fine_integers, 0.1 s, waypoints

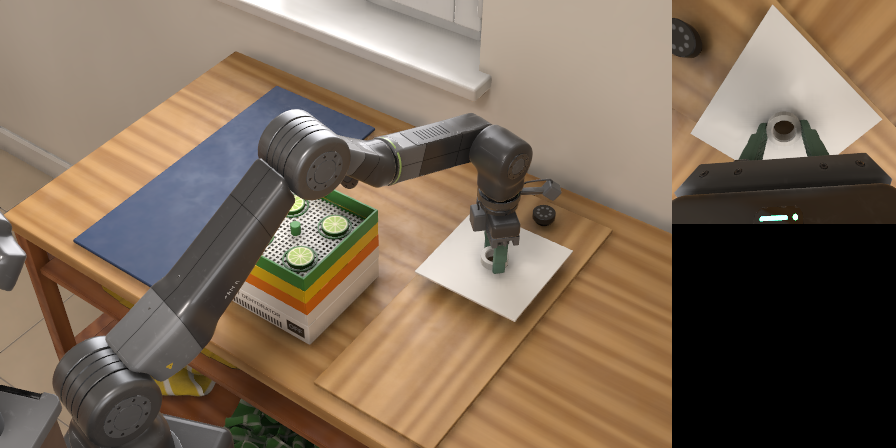R 592 -463 58, 0 0 -100, -91 -41 0, 46. Base. Camera -714 -621 1352, 69 24 -68, 28 -96 -4
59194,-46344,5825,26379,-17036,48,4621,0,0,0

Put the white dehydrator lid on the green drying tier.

58341,-43468,15825,26360,-17082,-77,4171,-13,-24,0
